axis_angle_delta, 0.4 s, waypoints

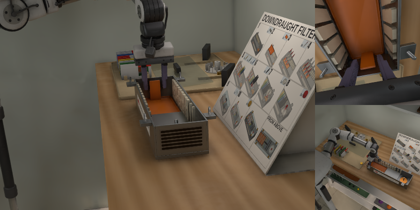R 657 -194 863, 0 16 -99, -100 0 0, 44. Base. Camera 483 -1541 1232, 12 94 -30, 99 -15 -6

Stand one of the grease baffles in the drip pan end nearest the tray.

position: -0.1 0.3 4.4; rotation: 0.04 -0.16 0.99 0.1
